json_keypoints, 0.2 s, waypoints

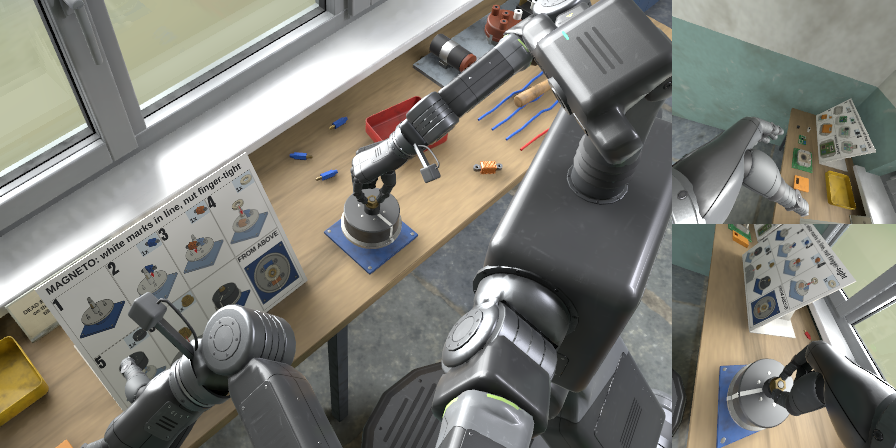R 365 -167 126, 0 -1 -100, 82 57 -1, 5, tips 16 33 125, 15 61 125, 7 44 69, -10 40 61, -21 40 55. L 376 479 462, 76 -1 -65, 11 -98 14, 96, tips 15 12 123, 21 -106 124, 4 -106 125, -13 -107 122, -28 -104 102. Base. Camera -7 601 1237, 30 -50 -81, -87 -49 -2
{"right": {"points": [365.1, -165.2, 245.7, 354.6, -174.0, 125.8, 374.9, -159.8, 125.5], "thumb": [15.9, 32.6, 124.7], "index": [15.4, 61.2, 125.5], "middle": [6.5, 43.8, 68.6], "ring": [-9.9, 40.1, 61.1], "little": [-21.3, 39.7, 54.9]}, "left": {"points": [284.6, 479.6, 540.4, 382.3, 421.8, 470.5, 369.0, 535.9, 454.0], "thumb": [15.0, 12.0, 123.1], "index": [21.1, -105.6, 124.2], "middle": [3.9, -106.2, 125.3], "ring": [-12.6, -106.9, 121.5], "little": [-28.2, -104.4, 102.2]}, "base": [0.0, 0.0, 0.000]}

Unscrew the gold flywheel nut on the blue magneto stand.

{"right": {"points": [365.1, -166.2, 245.3, 359.0, -175.3, 125.3, 370.6, -159.0, 125.2], "thumb": [16.2, 48.8, 119.6], "index": [17.4, 46.4, 120.8], "middle": [6.5, 43.8, 66.0], "ring": [-9.9, 40.7, 58.4], "little": [-21.0, 40.6, 54.0]}, "left": {"points": [284.8, 479.6, 540.3, 382.4, 421.8, 470.3, 369.1, 535.8, 453.7]}, "base": [0.0, 0.1, 0.000]}
